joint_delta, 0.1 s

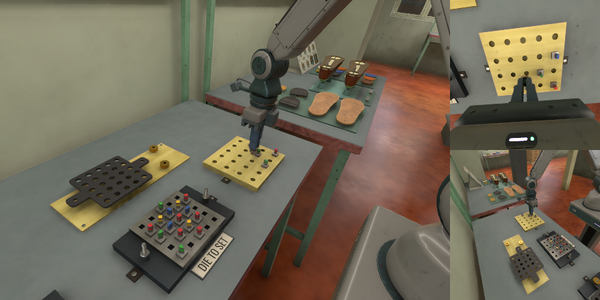R joints 35 34 14 113 -14 34 -16, 488 -185 78, 0 0 -100, 8 -100 0, 6. Torso joints 545. Base. Camera 208 360 448, 48 -69 -55, -78 -62 9

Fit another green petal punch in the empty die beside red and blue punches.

R450453483523537519608494 B500500500
